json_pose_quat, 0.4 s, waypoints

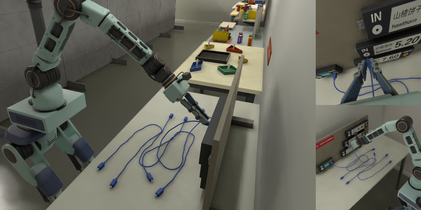R 718 94 181, 75 0 -66, -1 -100 0, 14. Base. Camera 845 -712 666, -32 82 -48, 93 38 2
{"arm": {"position": [0.718, 0.094, 0.181], "rotation": [0.001, 0.911, -0.002, 0.412], "gripper": 0.014}, "base": [0.000, 0.000, 0.000]}

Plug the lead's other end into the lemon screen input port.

{"arm": {"position": [0.728, 0.095, 0.181], "gripper": 0.008}}
